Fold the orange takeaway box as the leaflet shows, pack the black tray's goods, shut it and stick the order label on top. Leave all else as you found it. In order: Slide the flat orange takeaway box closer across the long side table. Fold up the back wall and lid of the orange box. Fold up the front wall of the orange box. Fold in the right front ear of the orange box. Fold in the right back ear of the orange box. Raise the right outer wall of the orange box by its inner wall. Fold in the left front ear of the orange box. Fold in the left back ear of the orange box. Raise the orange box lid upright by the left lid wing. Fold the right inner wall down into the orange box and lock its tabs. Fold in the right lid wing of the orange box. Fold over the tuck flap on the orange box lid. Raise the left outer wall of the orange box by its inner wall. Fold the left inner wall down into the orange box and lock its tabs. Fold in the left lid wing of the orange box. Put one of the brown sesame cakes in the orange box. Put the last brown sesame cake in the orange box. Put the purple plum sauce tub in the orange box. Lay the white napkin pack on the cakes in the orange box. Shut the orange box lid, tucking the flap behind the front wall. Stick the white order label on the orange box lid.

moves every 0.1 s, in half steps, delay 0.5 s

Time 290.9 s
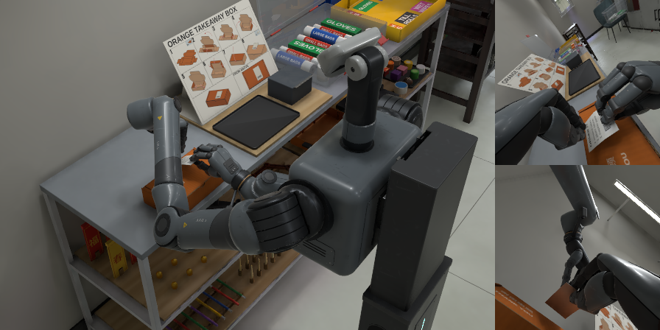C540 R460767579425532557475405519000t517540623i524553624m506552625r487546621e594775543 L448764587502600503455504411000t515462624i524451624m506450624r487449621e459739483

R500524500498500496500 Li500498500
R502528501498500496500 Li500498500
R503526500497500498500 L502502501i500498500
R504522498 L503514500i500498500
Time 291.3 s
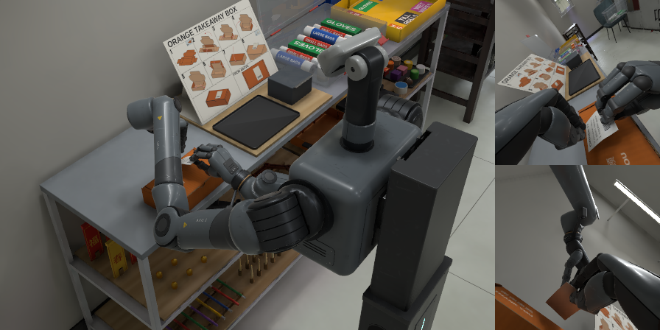C540 R460767579425532557475405519000t517541623i524554624m506552624r487546621e594775543 L448764587502600503455504411000t515462623i524451624m506450624r487449621e459739483

R505518496 L504528498i500498500
R506518495 L504536498i500498500
R506516495 L504538498i500498500
L504534498i500498500
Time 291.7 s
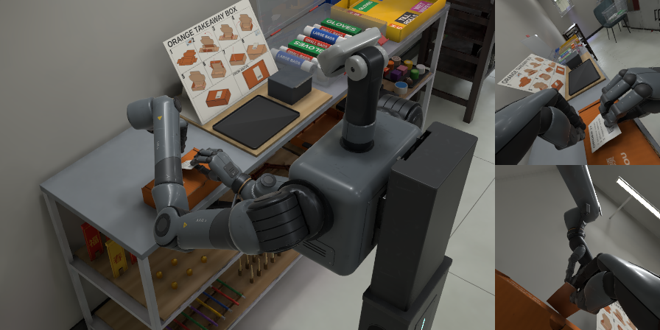C540 R460772579425534557472406521000t517541623i524554624m506552624r487546621e594775543 L448764587502600503455504411000t515462623i524451624m506450624r487449621e459739483

R501502498 L503532500i500498500
L501526498i500498500
L501522498i500498500
L500518500i500498500
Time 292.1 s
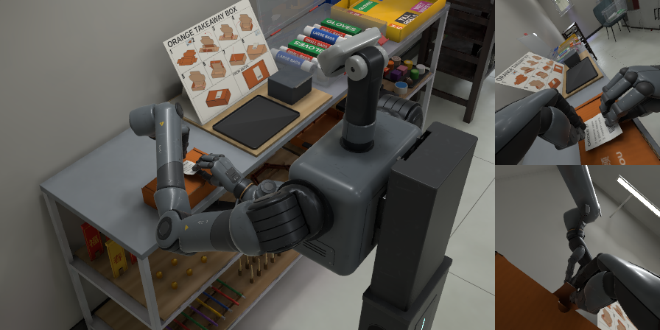C540 R461777578425535557472406521000t517541623i524554624m506552624r487546621e595774543 L449770587502600503455504411000t515462623i524451624m506450624r487449621e460741483

L500518500i500498500
Li500498500
L501508498t501492497i500500499m500501499
Lt503477489i499509494m500506497
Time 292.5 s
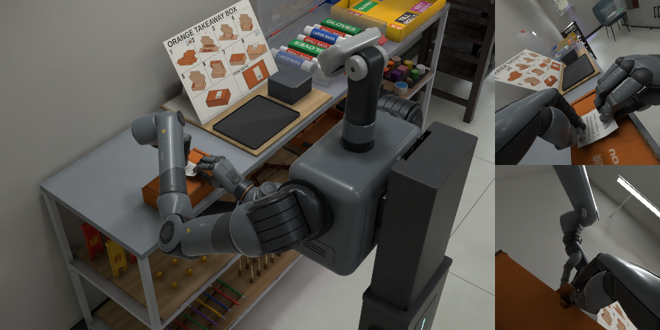C540 R462777578425535557472406521000t517541623i524554624m506552624r487546621e595774544 L449777586502600503455504411000t515462623i524451624m506450624r487449621e461743482

Lt506464479i499517489m500510494
Rt501509497i500496499m500495498 Lt507463477i499519487m500511494
R502498501t500503499i500498500m500498499
R500494500t500499500i500501500m500500499 Lt507467480i498520489
R500492500t500499500i500502500m500501500r500502500
